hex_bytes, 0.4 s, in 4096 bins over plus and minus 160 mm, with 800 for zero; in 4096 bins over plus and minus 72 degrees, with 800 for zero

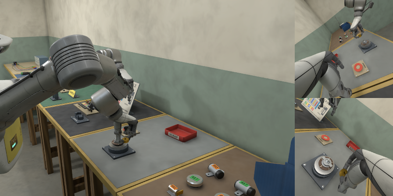R -94 480 981, 0 100 1, 68 0 73, 11, tips 17 32 122, 18 70 124, 7 48 68, -11 46 60. L -126 397 1330, 1 100 -2, -68 2 74, 44, tips 12 -9 134, 16 -93 135, 7 -47 80, -10 -43 71. Base. Camera 556, 0 29 96, 100 1 0

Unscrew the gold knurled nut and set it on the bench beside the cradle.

6B07B491780E7FD94DFFF800800800800800800800800800800800800800800800800800800927800800800800800800800800800800800800800800800
